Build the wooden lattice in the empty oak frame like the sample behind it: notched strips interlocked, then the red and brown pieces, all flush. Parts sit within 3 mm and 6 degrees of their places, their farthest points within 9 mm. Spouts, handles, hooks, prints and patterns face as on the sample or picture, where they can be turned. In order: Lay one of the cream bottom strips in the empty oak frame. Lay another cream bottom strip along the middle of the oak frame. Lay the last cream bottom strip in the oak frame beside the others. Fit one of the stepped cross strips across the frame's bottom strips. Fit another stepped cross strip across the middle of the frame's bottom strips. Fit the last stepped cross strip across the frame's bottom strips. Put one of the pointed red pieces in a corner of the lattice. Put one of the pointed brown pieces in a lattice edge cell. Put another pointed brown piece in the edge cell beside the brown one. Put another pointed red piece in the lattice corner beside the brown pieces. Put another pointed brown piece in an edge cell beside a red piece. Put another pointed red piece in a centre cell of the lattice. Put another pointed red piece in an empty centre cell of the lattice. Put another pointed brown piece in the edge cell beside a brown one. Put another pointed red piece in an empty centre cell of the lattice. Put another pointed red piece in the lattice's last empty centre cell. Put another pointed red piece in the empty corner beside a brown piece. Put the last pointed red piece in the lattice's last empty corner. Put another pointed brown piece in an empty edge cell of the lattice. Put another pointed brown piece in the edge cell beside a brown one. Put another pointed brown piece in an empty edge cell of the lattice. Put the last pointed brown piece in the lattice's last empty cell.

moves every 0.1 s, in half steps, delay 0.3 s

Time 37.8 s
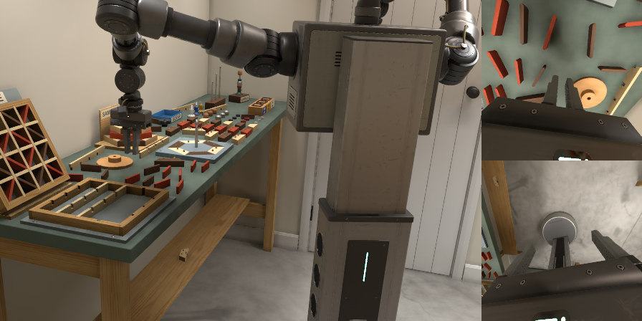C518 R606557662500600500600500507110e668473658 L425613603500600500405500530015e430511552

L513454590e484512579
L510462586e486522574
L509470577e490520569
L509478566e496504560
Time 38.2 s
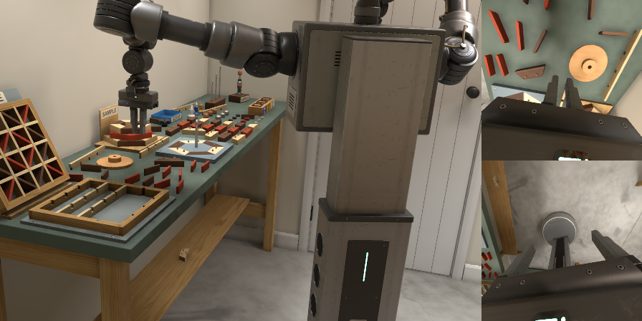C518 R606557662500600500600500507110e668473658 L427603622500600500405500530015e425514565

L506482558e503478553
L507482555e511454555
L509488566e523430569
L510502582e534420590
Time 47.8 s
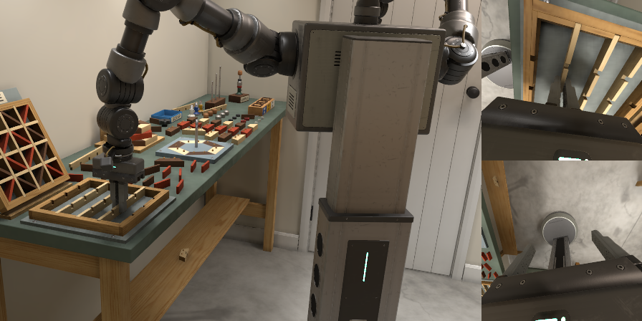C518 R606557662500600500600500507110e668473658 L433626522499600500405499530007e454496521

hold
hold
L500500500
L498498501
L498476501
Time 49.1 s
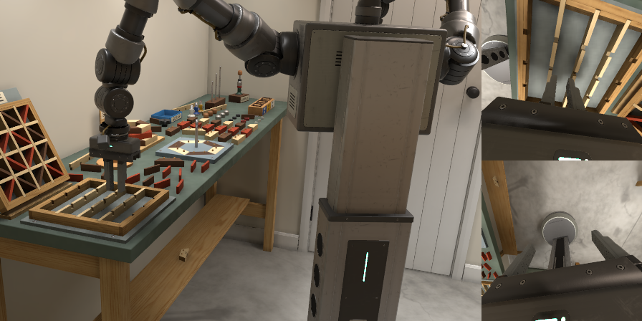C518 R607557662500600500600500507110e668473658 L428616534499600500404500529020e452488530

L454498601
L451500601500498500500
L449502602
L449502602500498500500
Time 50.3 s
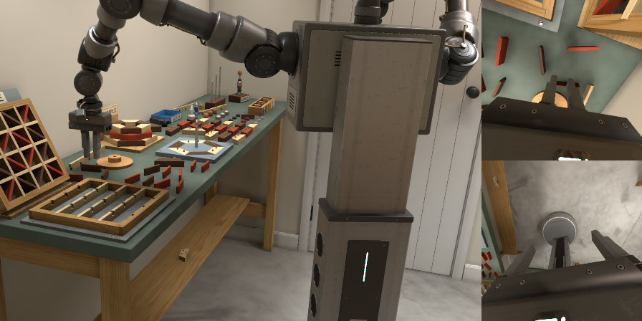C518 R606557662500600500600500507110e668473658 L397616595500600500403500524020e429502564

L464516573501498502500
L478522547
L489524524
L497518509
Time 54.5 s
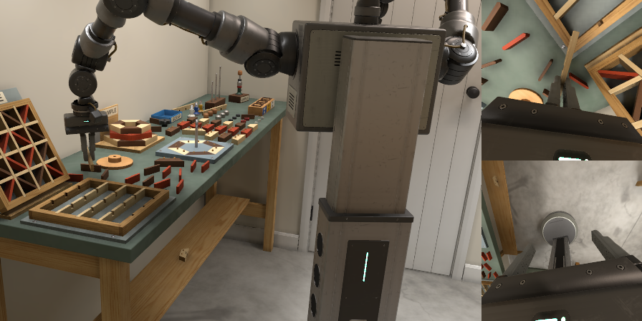C518 R606557662500600500600500507110e668473658 L401614578503600504408504460007e434500549

L540498400501460497500
L539500401501460497500
L539500401502460496500
L539500401502460496500
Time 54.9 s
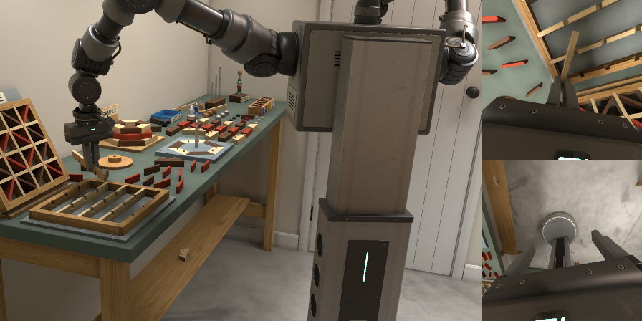C518 R606557662500600500600500507110e668473658 L409614557503600506424506436007e443497535

L538498400501460497500
L538498404501460497500
L529500424501462497500e533494474
L522502445501466497500e516490495
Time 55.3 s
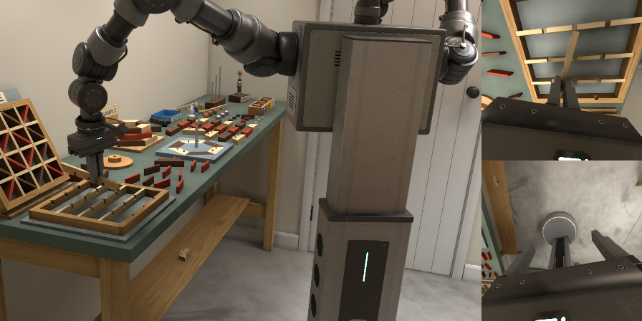C518 R606557662500600500600500507110e668473658 L417614537504600509445509417007e453496522

L517510456499478498500e504494502
L514520460500490500500e503508493
L509526470e498518489
L505526485e496522491
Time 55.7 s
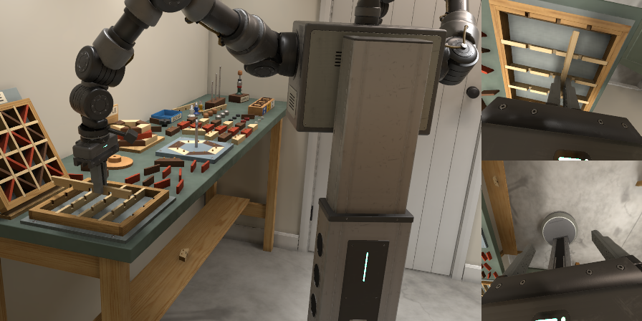C518 R606557662500600500600500507110e668473658 L423614523503599510468511406007e461495516

L501518494
L502508499
hold
hold
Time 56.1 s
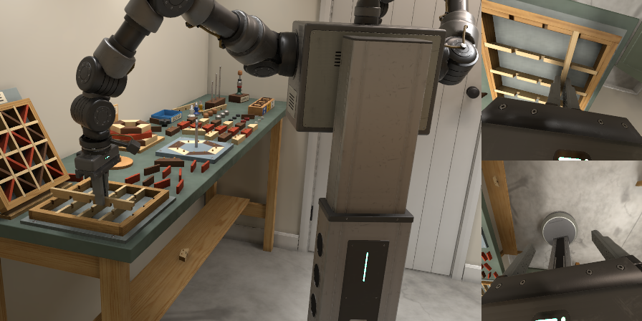C518 R606557662500600500600500507110e668473658 L424619517503599510470511405007e461498514

hold
hold
L500502500502498499500
L498506501503498498500
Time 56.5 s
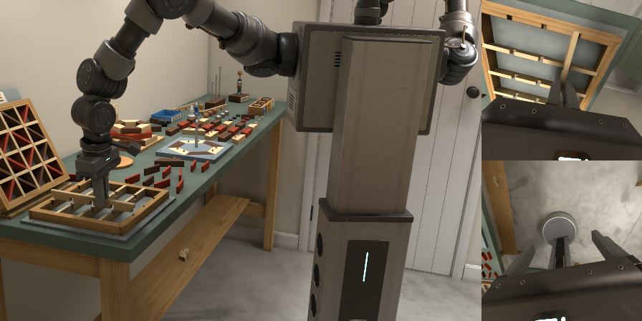C518 R606557662500600500600500507110e668473658 L425620518503599510470510405007e461499514

L498510501
L500512500
L500512500
L500514500
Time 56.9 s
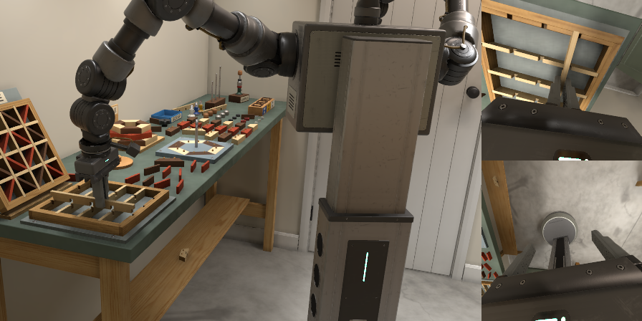C518 R606557662500600500600500507110e668473658 L424621517504599512471512405007e461499514

L500514500
L499516498
L498516497
L497512492
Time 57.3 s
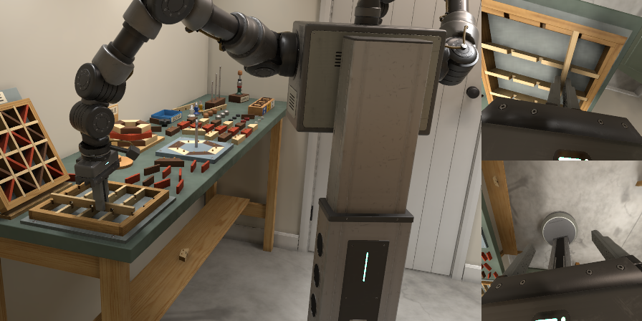C518 R606557662500600500600500507110e668473658 L424622517504599512471512405007e460501513

L495508489
L494506487
L494506483
L491506479495500503500
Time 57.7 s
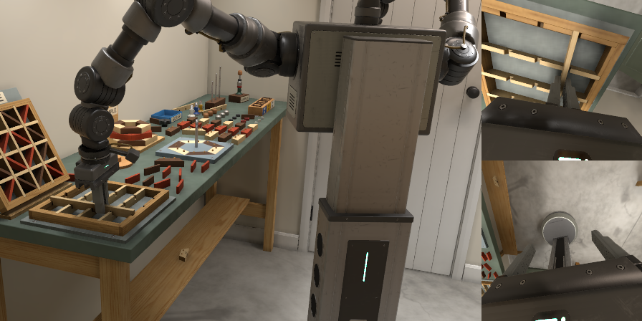C518 R606557662500600500600500507110e668473658 L424624517504599512471513405007e460503513

L493508481491502504500
L495510484486500504500
L495512489484498505500
L497514492486498504500
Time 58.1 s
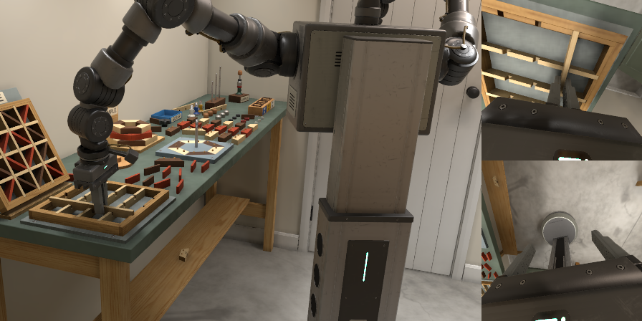C518 R607558663500600500600500507110e668473658 L424624516504599512471513405007e460503513

L498516497491500504500
L499516498494500502500
L500516500
L500516500
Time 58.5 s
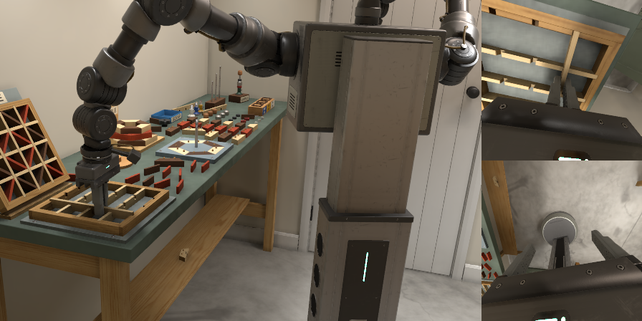C518 R607558663500600500600500507110e668473658 L424625516502600504471504404007e458502514

L500514500
hold
hold
hold
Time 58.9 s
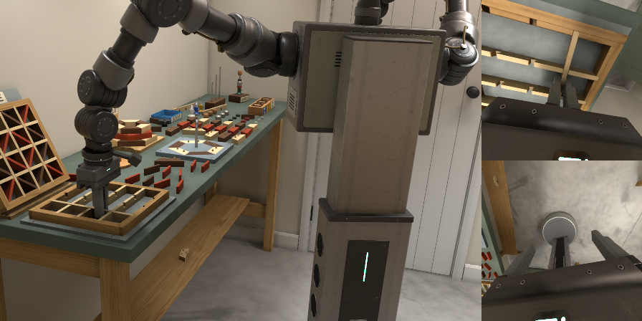C518 R606557662500600500600500507110e668473658 L424627516501600502471502404007e457503515

L497502499
hold
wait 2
L500500500
hold
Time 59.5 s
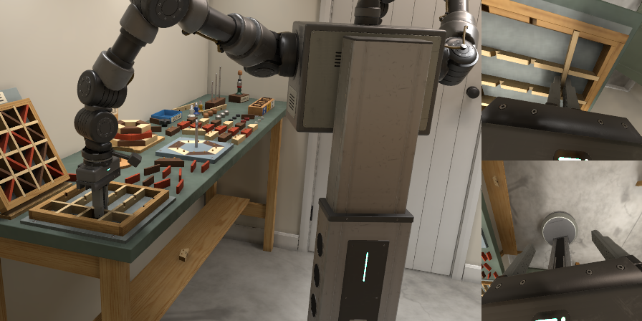C518 R606557662500600500600500507110e668473658 L424627516501600502471502404007e457503515

hold
hold
L500500500500500500513
hold
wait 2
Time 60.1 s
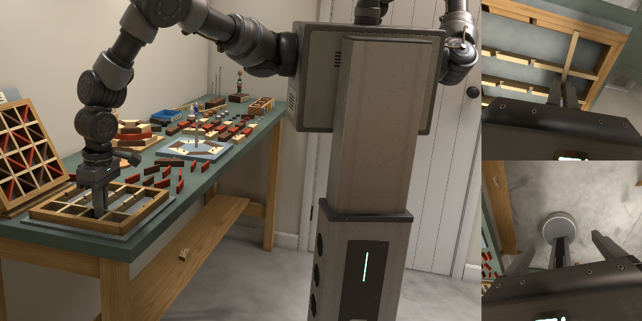C518 R606557662500600500600500507110e668473658 L424627516501600502471502404007e457503515

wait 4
L500496500
L500472500
L500444500
L501414502e520424527
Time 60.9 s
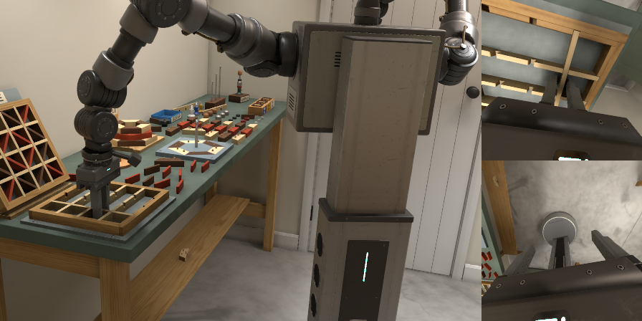C518 R606557662500600500600500507110e668473658 L424627516501600502471502404020e457503515

L499398506500502500500e511404557
L486406526500518500500e495410577
L470428550500540500500e487434575
L456454576500560500500e475460571
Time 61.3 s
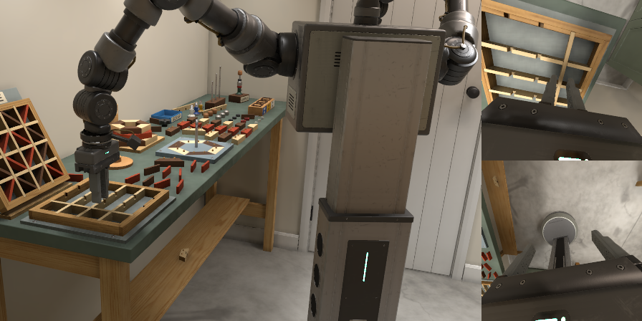C518 R606557662500600500600500507110e668473658 L424614516501600502471502404020e460494517

L446472590501570502500e465478570
L441480597501578502500
L441482597498578501500
L441480597498578501500
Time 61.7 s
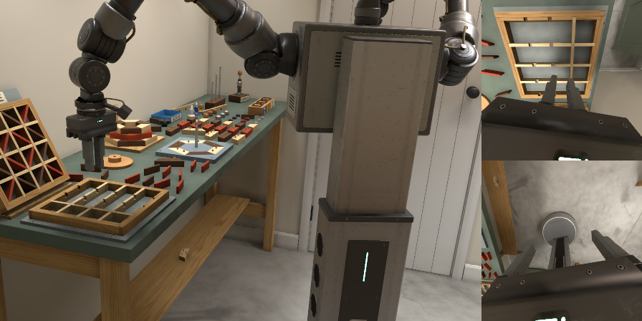C518 R606557662500600500600500507110e668473658 L417600527501600501443501418020e458480532

L443480596501576502500
L456484579501572502500
L464488559501562502500
L474492541500538500500
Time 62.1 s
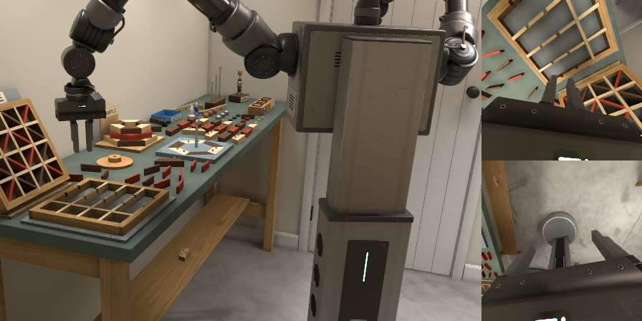C518 R606557662500600500600500507110e668473658 L405596547501600500408501460020e449477548

L481496529500514500500
L492498517
hold
L500498500
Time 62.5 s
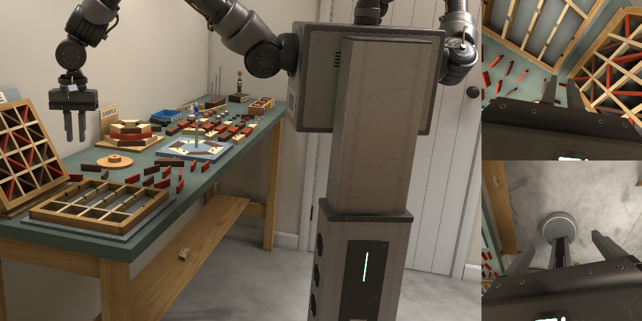C518 R606557662500600500600500507110e668473658 L398594558501600500400501495020e445477558

hold
hold
B502500499
B507500496
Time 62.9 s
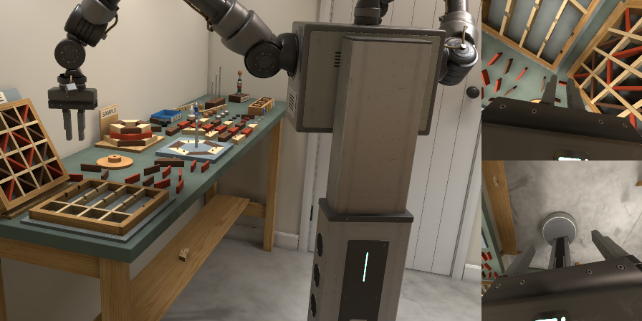C518 R606557662500600500600500507110e668473658 L397594560500600500400500495020e445478560

B515500492
B524500490
B532500489
B539500487
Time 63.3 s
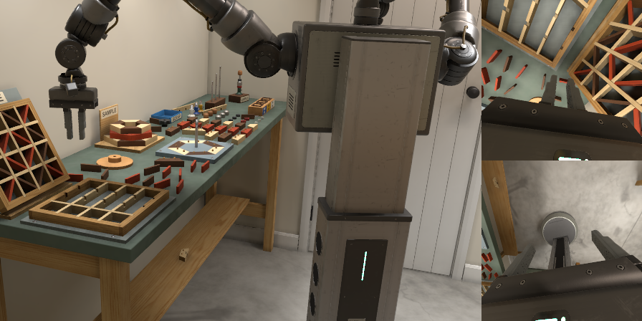C518 R607557663500600500600500505110e669473658 L397594565500600500400500497020e445478563

B546500482
B551500478
L502500503 B557500473
B561500469
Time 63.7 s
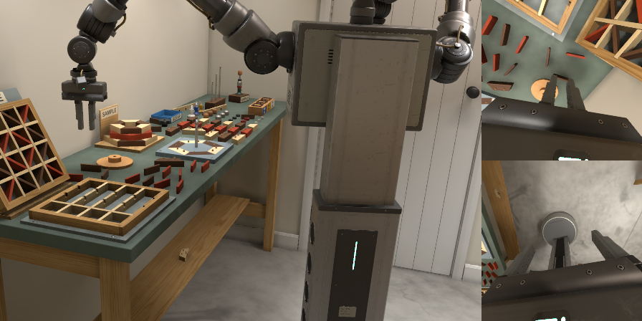C518 R613557677500600500600500499110e674473666 L397594591500600500400500503020e444478584

B565499465
L501498502 B569499461
B570499461
B570499460
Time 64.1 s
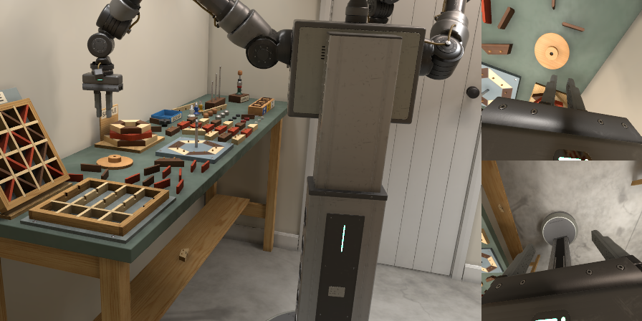C518 R622557699500600500599500490110e681473682 L400594634500600500401500512020e446478620

R503500498 B570498458
B570498458
B568498460
B565498462
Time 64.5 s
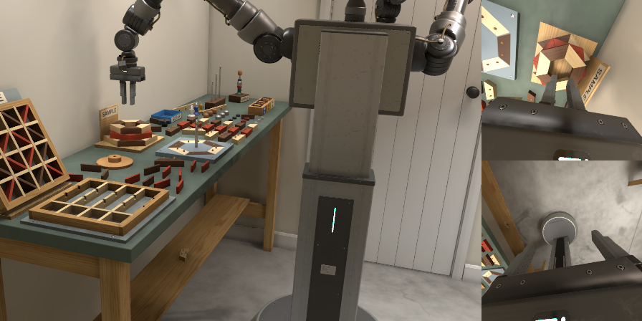C518 R638557724500600500598500478110e694473700 L408594686500600500403501524020e453478666

B561498464
B555499468
B550499471
B544499474
